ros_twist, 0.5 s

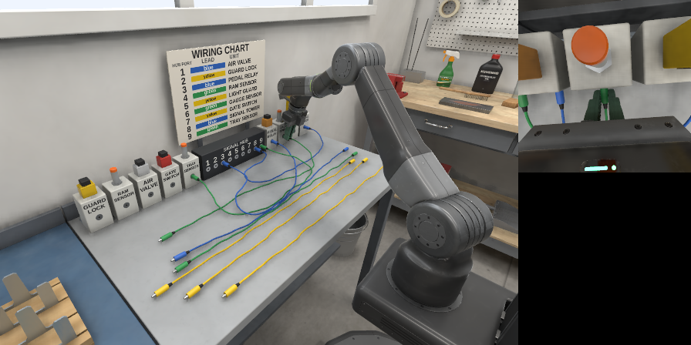R 728 -303 48, 24 0 -97, 0 -100 0, 11. Base. Camera 16 627 556, 59 -63 -51, -72 -69 1

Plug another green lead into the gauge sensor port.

twist: {linear: {x: 0.002, y: 0.000, z: -0.002}, angular: {x: 0.00, y: 0.00, z: 0.00}}
gripper: {position: 0.000}
cmd_vel: {linear: {x: -0.001, y: 0.000}, angular: {z: -0.001}}
